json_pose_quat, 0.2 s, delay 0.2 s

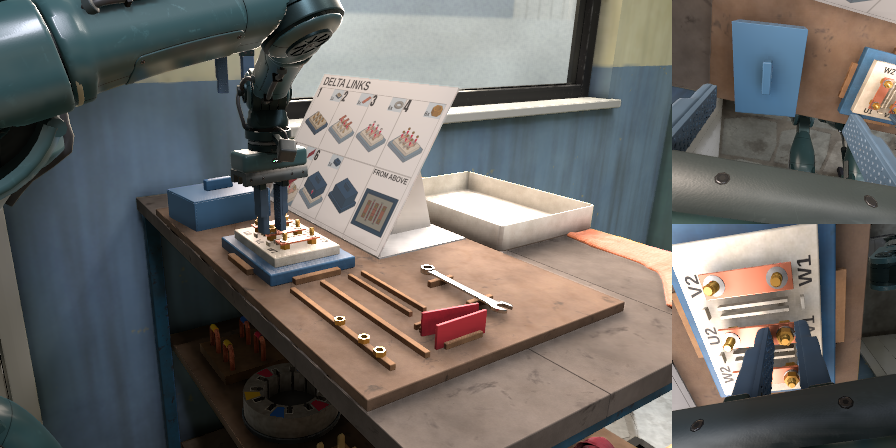R 449 71 76, 0 -1 -100, -100 -9 0, 20. L 498 321 266, 0 0 -100, 0 -100 0, 110. Base. Camera 79 -711 355, 50 81 -31, 85 -53 0
{"right": {"position": [0.449, 0.071, 0.076], "rotation": [0.002, 0.738, -0.674, 0.005], "gripper": 0.020}, "left": {"position": [0.498, 0.321, 0.266], "rotation": [0.000, 1.000, 0.000, 0.000], "gripper": 0.110}, "base": [0.000, 0.000, 0.000]}

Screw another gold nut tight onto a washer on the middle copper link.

{"right": {"position": [0.448, 0.072, 0.076], "rotation": [0.001, 0.914, -0.406, 0.002]}}
